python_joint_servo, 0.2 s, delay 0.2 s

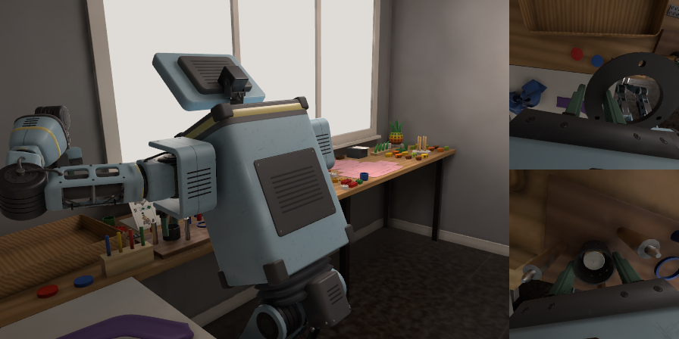R joints 103 3 -93 87 -101 85 -126, 443 62 57, -1 1 -100, 50 -87 -1, 66. L joints 118 80 -66 115 103 -114 31, 378 428 303, 0 -1 -100, -11 -99 1, 33. Torso joints 428. Base. Camera -770 750 584, 71 -67 -22, -69 -72 -4
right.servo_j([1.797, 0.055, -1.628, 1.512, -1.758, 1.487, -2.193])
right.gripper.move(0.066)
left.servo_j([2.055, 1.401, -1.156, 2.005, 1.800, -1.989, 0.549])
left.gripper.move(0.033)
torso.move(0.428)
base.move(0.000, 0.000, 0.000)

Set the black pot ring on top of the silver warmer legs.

right.servo_j([1.792, 0.054, -1.632, 1.508, -1.763, 1.481, -2.195])
right.gripper.move(0.062)
left.servo_j([2.055, 1.401, -1.155, 2.002, 1.805, -1.989, 0.549])
left.gripper.move(0.024)
